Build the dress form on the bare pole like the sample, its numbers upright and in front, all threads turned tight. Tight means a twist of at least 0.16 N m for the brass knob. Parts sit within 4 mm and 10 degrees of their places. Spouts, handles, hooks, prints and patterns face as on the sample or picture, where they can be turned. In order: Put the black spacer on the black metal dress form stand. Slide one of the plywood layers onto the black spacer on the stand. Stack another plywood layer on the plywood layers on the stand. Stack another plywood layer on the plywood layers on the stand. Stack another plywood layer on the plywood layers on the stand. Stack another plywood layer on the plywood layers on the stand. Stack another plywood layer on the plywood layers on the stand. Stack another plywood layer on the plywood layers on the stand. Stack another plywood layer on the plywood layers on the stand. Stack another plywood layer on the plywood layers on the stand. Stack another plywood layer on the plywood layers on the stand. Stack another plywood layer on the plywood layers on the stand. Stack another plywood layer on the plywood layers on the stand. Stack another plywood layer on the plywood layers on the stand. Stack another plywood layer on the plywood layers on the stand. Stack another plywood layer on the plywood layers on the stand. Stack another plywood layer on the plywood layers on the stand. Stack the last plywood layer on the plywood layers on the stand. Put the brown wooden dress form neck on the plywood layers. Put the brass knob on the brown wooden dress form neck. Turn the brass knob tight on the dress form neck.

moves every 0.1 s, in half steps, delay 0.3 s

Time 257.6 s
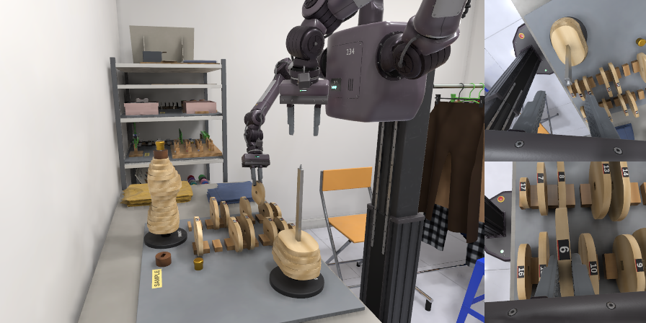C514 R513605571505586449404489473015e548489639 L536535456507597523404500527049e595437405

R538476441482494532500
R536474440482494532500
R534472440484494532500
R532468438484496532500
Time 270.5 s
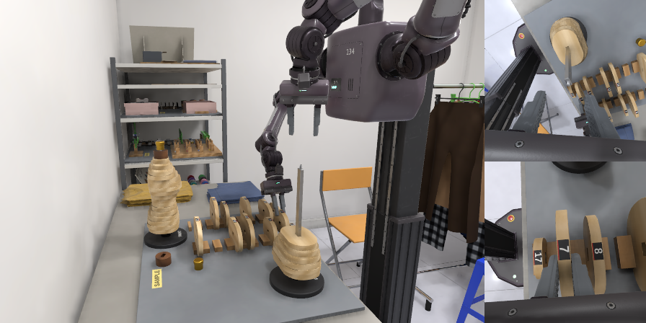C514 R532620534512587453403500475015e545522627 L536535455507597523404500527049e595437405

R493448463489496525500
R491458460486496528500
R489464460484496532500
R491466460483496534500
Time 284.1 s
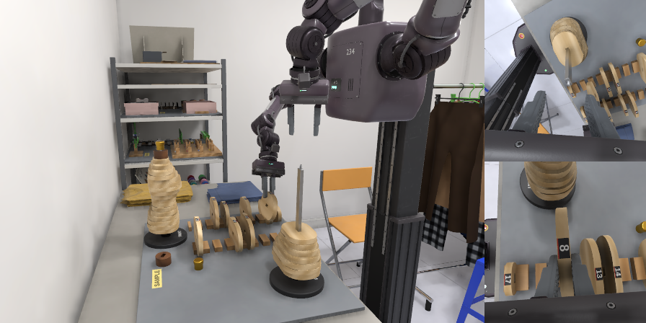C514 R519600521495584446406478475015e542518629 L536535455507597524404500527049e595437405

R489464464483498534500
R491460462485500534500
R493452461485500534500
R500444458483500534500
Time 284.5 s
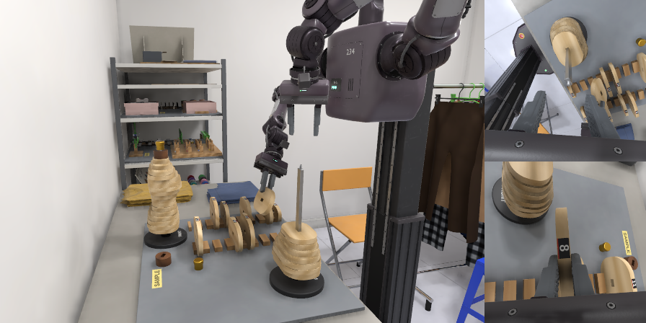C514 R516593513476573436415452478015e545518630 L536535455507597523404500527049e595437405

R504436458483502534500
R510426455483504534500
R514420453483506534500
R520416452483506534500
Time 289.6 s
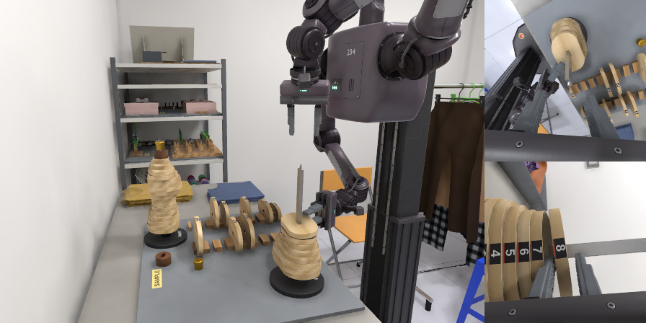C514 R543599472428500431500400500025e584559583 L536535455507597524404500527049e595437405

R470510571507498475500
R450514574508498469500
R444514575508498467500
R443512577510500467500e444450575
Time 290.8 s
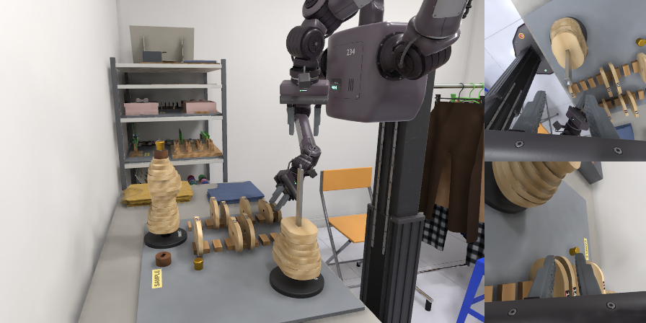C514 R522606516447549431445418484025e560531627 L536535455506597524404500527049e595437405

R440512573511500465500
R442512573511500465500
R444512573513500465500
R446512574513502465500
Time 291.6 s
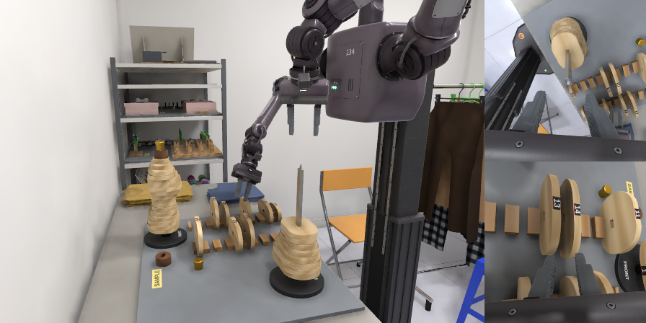C514 R494612549481580442412461474025e545509634 L536535455507597523404500527049e595437405

R460506559510502469500
R472504543507502477500
R484502526506500485500
R496500512
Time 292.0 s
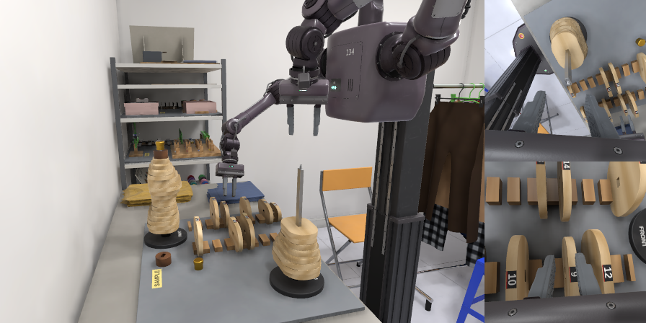C514 R482614565502586449404487474025e538514628 L536535456507597523404500527049e596437405

R502498502
hold
hold
hold
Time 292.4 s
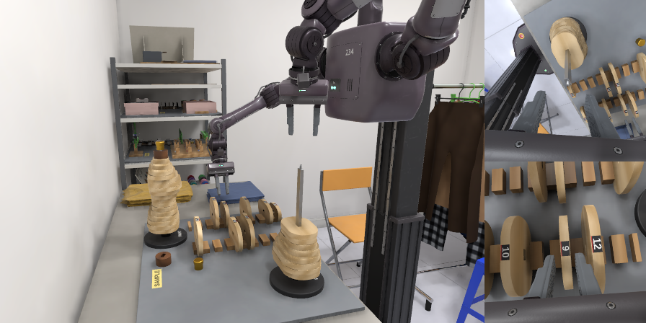C514 R477615572513587452403501475025e531517622 L536535456507597523404500527049e596437405

hold
R503498496
R503498494
hold
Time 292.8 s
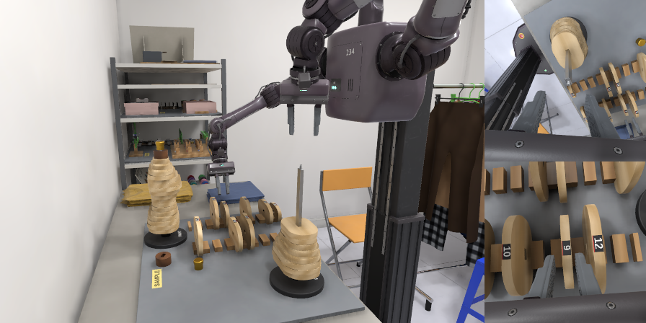C514 R477615572513587453403500475025e531517622 L536535456506597523404500527049e596437405

hold
hold
R504510499
R504524499
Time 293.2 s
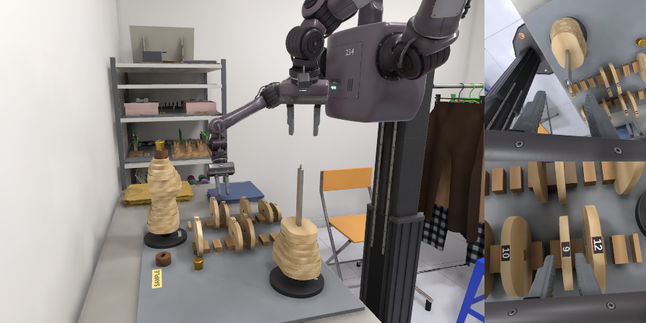C514 R477615571513587453403500475025e531517622 L536535456507597523404500527049e596437405

R503542496
R503552496
R503544496
R503528496
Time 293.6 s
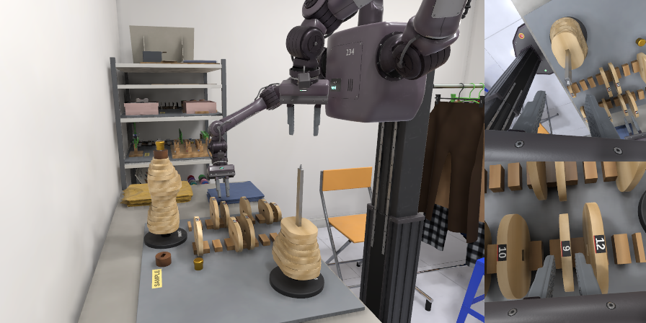C514 R477619571513587453403500475025e530518621 L536535456507597523404500527049e596437405

R502514498
hold
hold
R502496500502502500475
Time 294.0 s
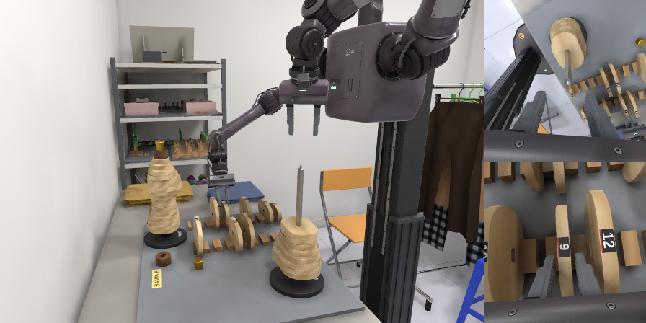C514 R477628571513587453403501474025e528523615 L536535455507597523404500527049e596437405

hold
R502498498500500500500
hold
hold
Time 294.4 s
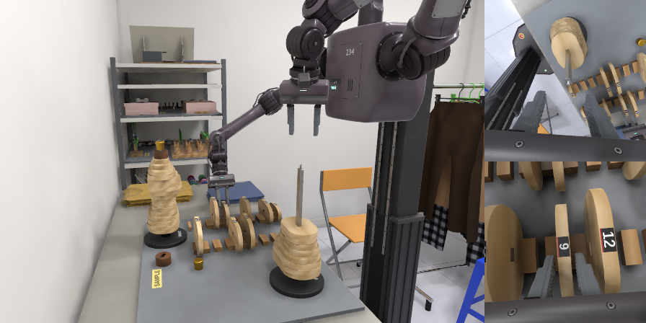C514 R477628571513588453403501475025e528524615 L536535456507597523404500527049e596437405

hold
hold
hold
hold
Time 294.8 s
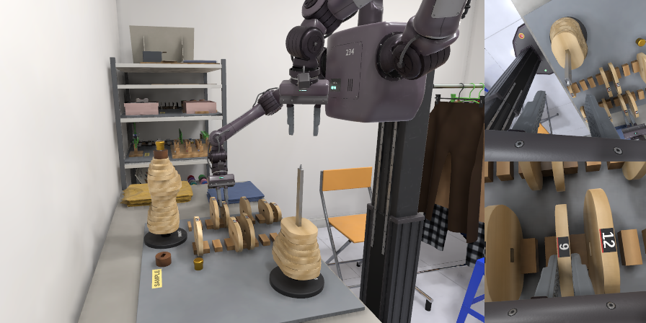C514 R477628571513587453403501475015e528524615 L536535456507597523404500527049e596437405

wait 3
R504480501
R504460499
R505436495
R507416491498500502500
R513412481497498508500
R518420468494498511500e525454540
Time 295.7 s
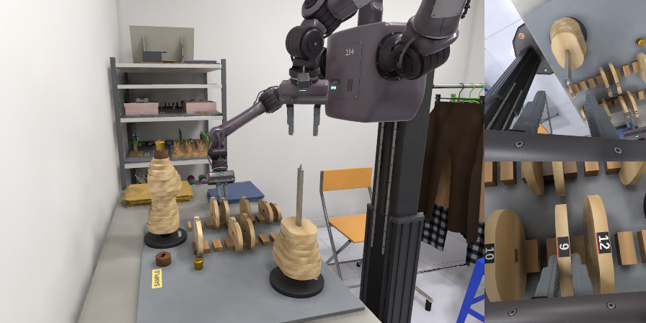C514 R477622571513587453403501475015e529522618 L536535456507597523404500527049e596437405

R527438451491498519500e529456538
R534452440489496525500
R541464431486494530500
R542468425485494534500
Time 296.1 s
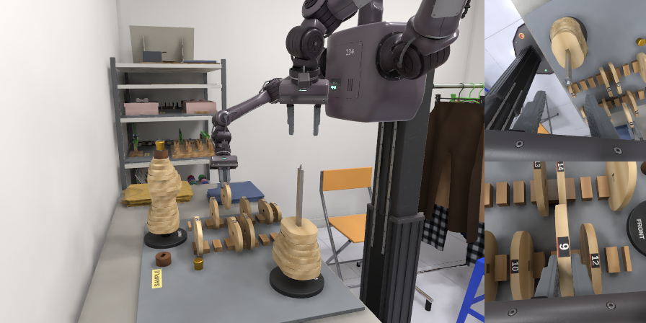C514 R479604565507587451404493474015e535512627 L536535456507597523404500527049e596437405

R546468423485494534500
R546468423486494532500
R545470423486494532500
R544470425485494534500
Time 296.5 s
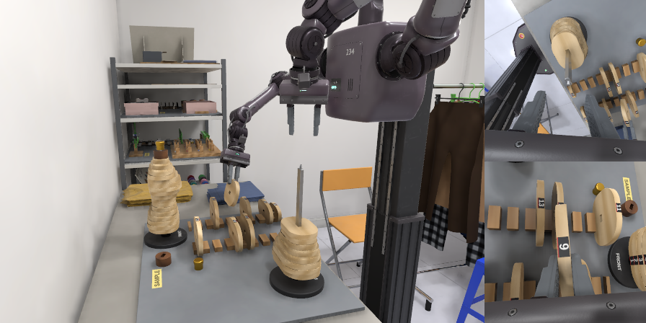C514 R488597550489581443409468472015e542503634 L536535456507597523404500527049e595437405

R546468425483496534500
R546464425483496534500
R546460427485496534500
R544456429484498532500
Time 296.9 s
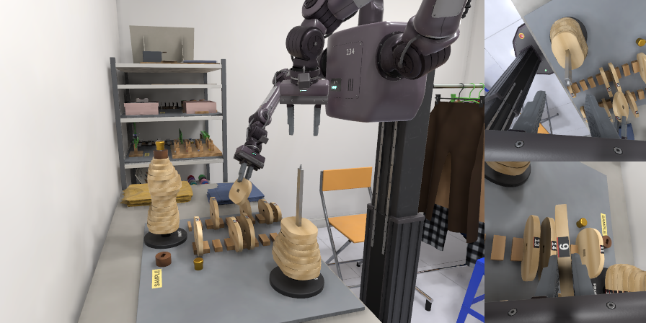C514 R498590533472570434422443473015e546501636 L536535455507597523404500527049e595437405

R546450427482502532500
R548444430482504532500
R547438434482506530500
R547432436482506528500e527576467
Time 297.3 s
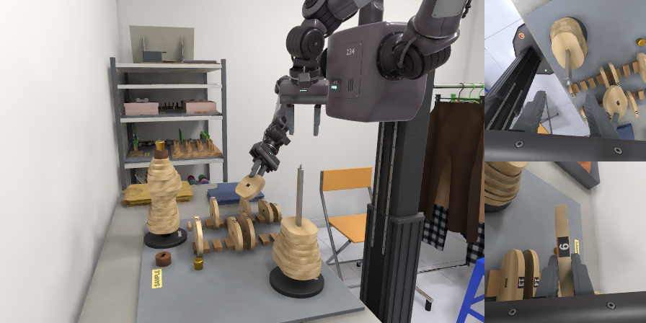C514 R507582517458553426439423480015e548508635 L536535455507597523404500527049e595437405

R547424436482508528500
R547420438480510528500
R546422440480512528500
R548430440484512528500
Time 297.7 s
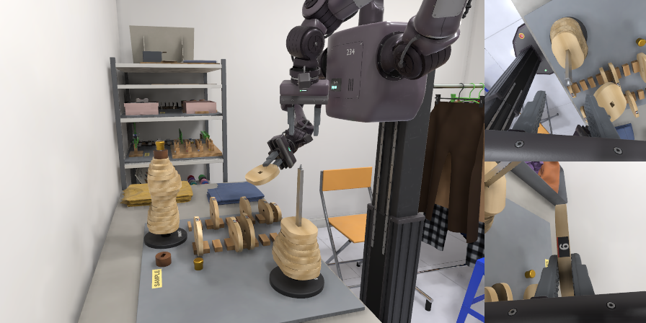C514 R517568502445532423457410494015e554524630 L536535455507597523404500527049e595437405

R555448437490510527500
R559468435498508528500
R563492436508508527500
R561508439515508524500
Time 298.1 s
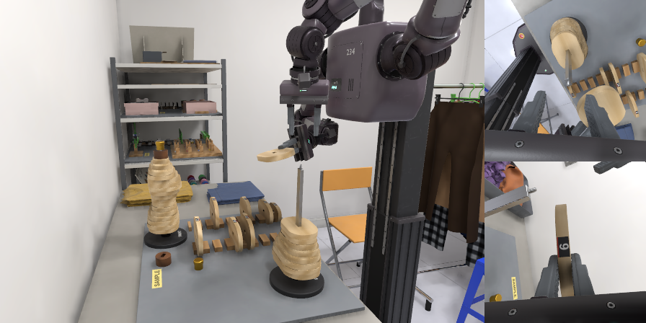C514 R528552488434509426477403508015e566543617 L536535455507597523404500527049e595437405

R547510454512506520500
R530508472509502511500
R515504490503500504500
hold
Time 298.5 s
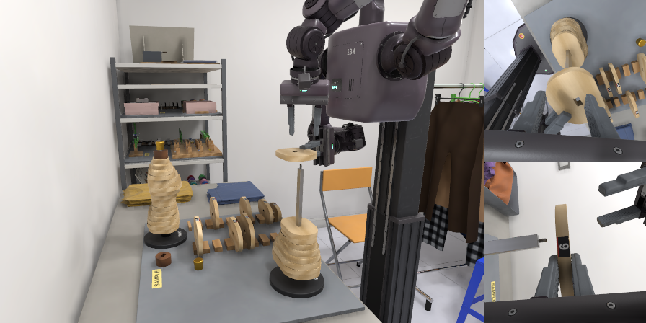C514 R540551474428501430496400503015e580555598 L536535455507597524404500527049e595437405

hold
hold
hold
hold
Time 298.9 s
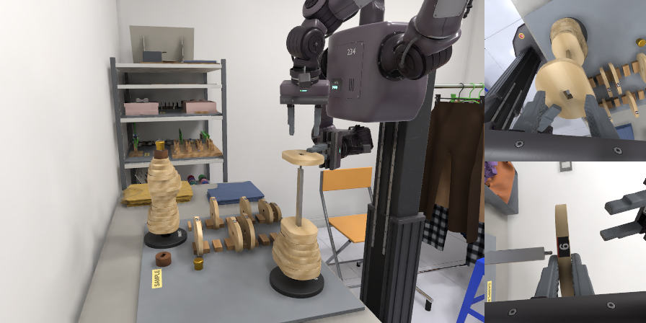C514 R543552472428501431499400500015e583556593 L536535455507597524404500527049e595437405

R502500502
R501500504
hold
hold
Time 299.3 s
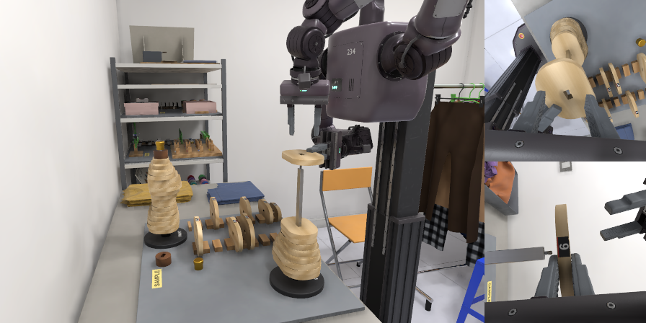C514 R543552471428501431499400500015e583556593 L536535455506597524404500527049e595437405

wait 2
R502504502
R500510502
R500516502500500502500
R500522502
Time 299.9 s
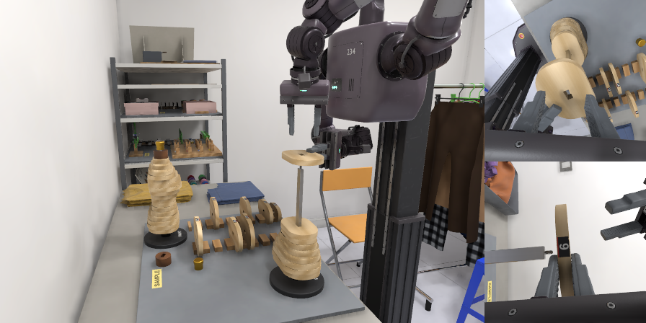C514 R543552472428501431499400500015e583556593 L536535455507597524404500527049e595437405

R502526502
R502532502
R502546502e492502497
R502570502e493504493
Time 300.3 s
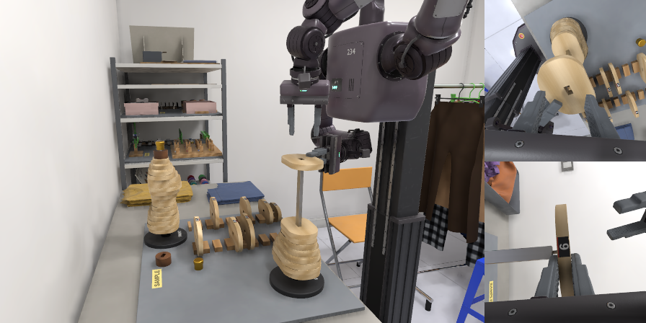C514 R543556471428500431500400500015e583556593 L536535455507597524404500527049e595437405

R500584502
R502598502
R502602502
R502598502
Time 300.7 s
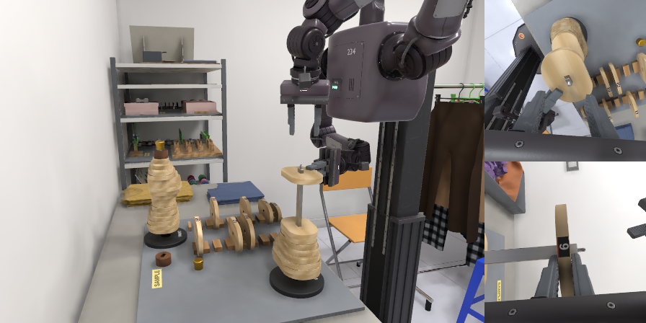C514 R543567472428500431500400500015e582557593 L536535455506597524404500527049e595437405

R502574502
R502548502500500498510
R502522502
hold
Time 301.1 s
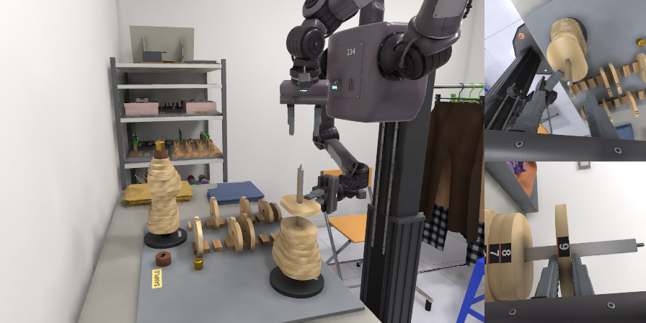C514 R543589472428500431500400500015e584558587 L536535455507597524404500527049e595437405

hold
hold
hold
hold
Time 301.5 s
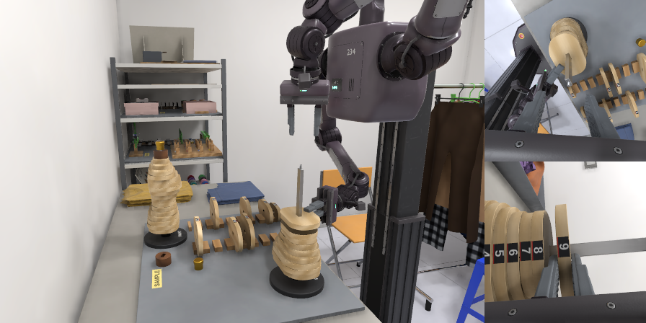C514 R543595471428500431499400500017e585559585 L536535455507597524404500527049e595437405

hold
R512500514500498500500
R525500525500496500500
R535500541500494498500
R535500553501494496500
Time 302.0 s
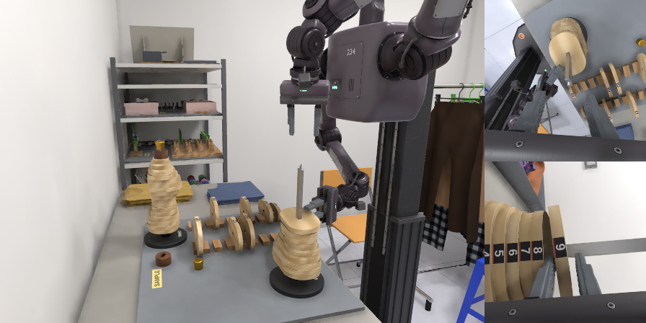C514 R543595472428501431499400500025e585559585 L536535455507597524404500527049e595437405

R511506566504496486500
R484514573507498475500
R466518574508498469500
R459520577509500465500e455458577
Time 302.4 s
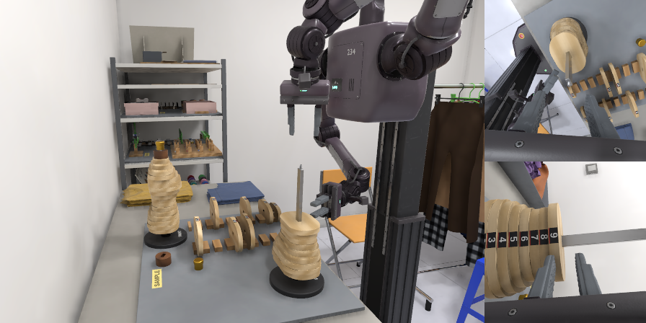C514 R550596481431504428496400499025e586556593 L536535455506597524404500527049e595437405

R459518579509500465500
R461518578508500467500
R461518578510500467500
R461518580511500465500
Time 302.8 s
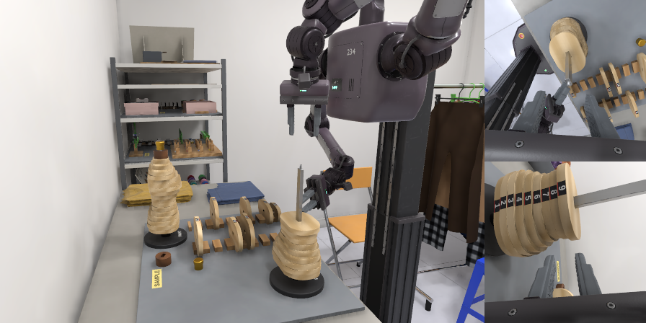C514 R542600498435525428471405492025e579548610 L536535455507597524404500527049e595437405

R459520581511500465500
R455520581511500465500
R453520581511502465500
R453518582510502467500
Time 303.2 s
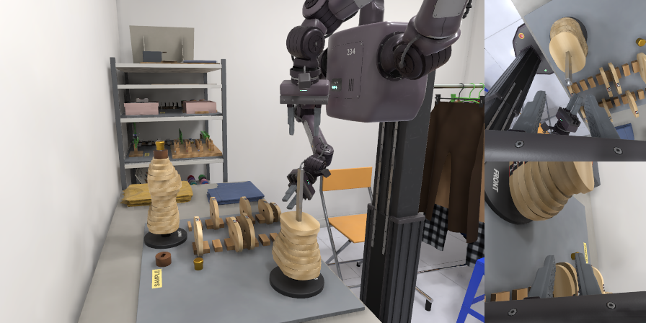C514 R533604515445547431447416485025e568534625 L536535455506597524404500527049e595437405

R455518583510500467500
R457516581511500465500
R457516581511502465500
R457516581511502465500
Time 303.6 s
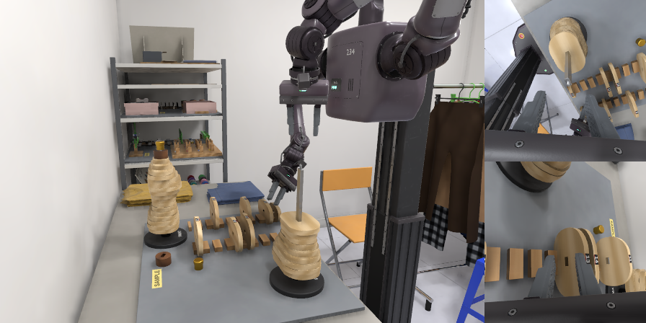C514 R522609534459565436428434480025e557516635 L536535455507597523404500527049e595437405

R459512577511500465500
R459510577513500465500
R462510576513502465500
R462510574511502465500
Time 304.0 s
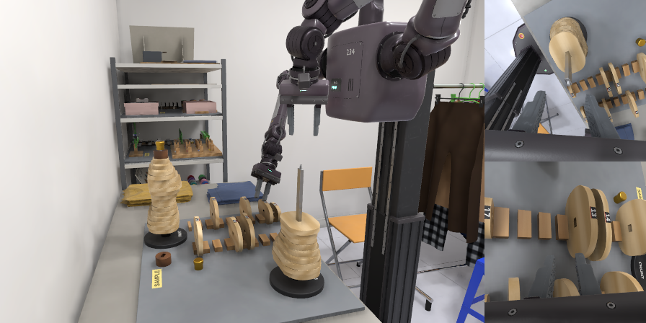C514 R512612552478578442413457476025e550502638 L536535455507597523404500527049e595437405

R464508572511500465500
R469506565510500469500
R480504548507500477500
R490502529506500485500
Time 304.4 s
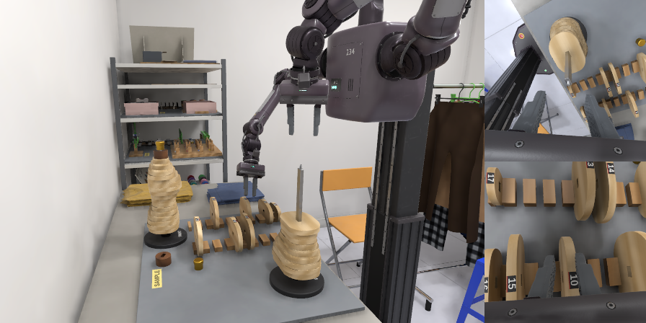C514 R503615569499586449405484475025e547501637 L536535455507597523404500527049e595437405

R496500512
hold
R506498499500500500500
hold
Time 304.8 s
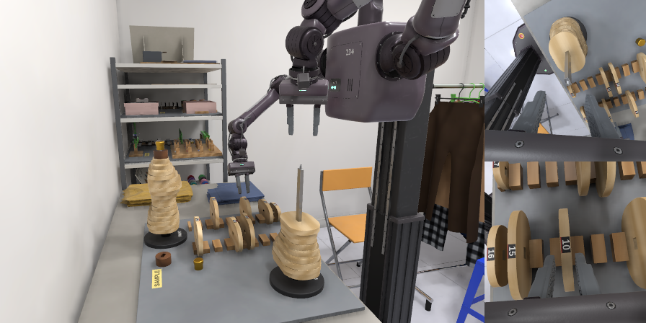C514 R498616578513587453403500475025e544507634 L536535456507597523404500527049e595437405

hold
hold
hold
R503498496
hold
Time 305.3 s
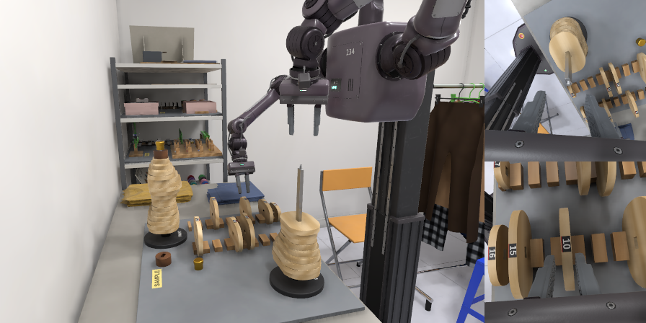C514 R498616578513587453403501475025e544507634 L536535456507597523404500527049e596437405

hold
hold
R502506498
R503516496
R503530496
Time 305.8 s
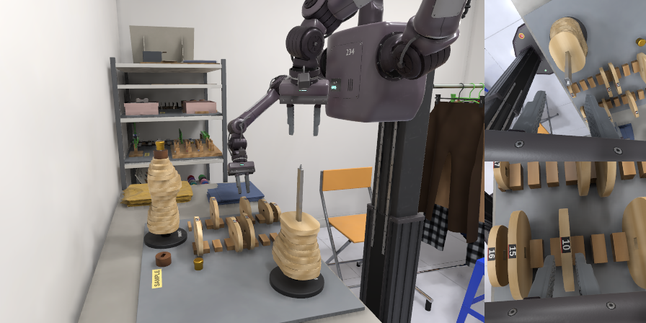C514 R498616578513587453403501475025e543507634 L536535456507597523404500527049e595437405

R501538496
R501532496
R503520496
hold
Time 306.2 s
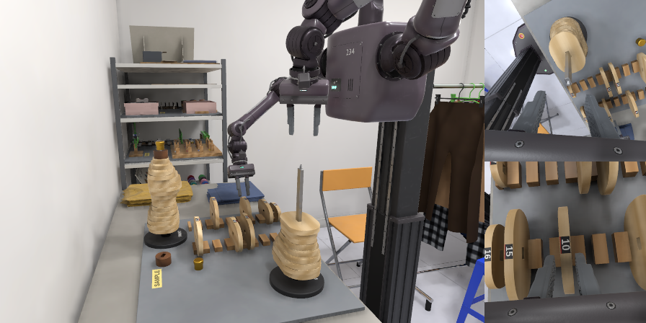C514 R498620578513587453403501475025e543510632 L536535456507597523404500527049e595437405

R502500498
R502498500500500500476
hold
hold
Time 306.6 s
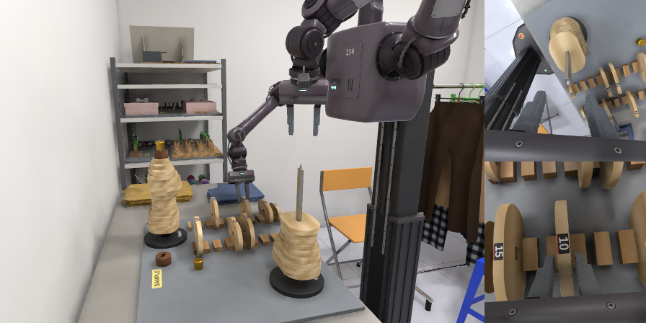C514 R498625577513587453403501475025e542515630 L536535456507597523404500527049e595437405

hold
R502498498
hold
hold
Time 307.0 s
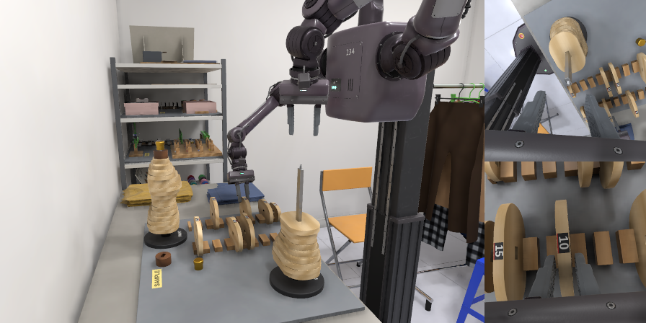C514 R498625577513587453403501475016e542515630 L536535456507597523404500527049e596437405

hold
R502484498
R502464498
R503436496
R505416491500500502500
R507412479497500506500
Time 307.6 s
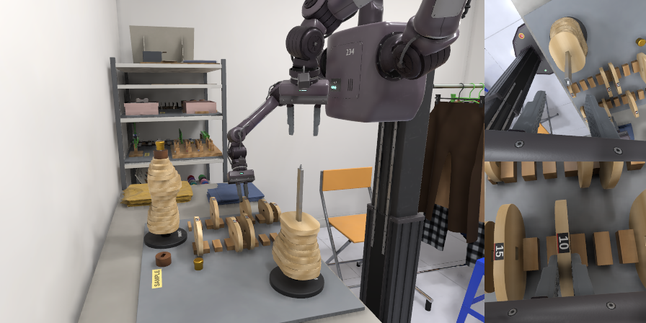C514 R498624577513587453403501475014e542514631 L536535456507597523404500527049e595437405

R507420465494500511500
R507434450491500519500
R506446436489498523500
R508456422486498528500
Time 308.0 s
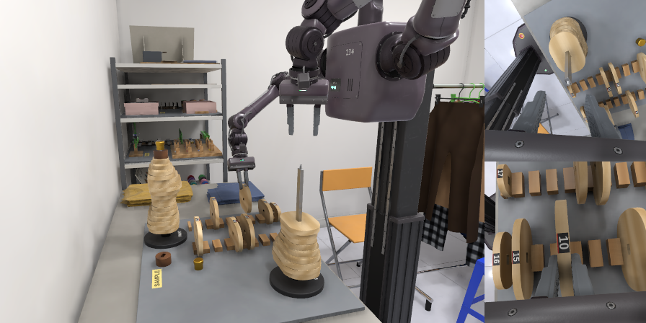C514 R498608575511587452403499475014e545502636 L536535456507597523404500527049e596437405

R509462416486500532500
R511464415486500532500
R511462415486498532500
R513462417484498532500
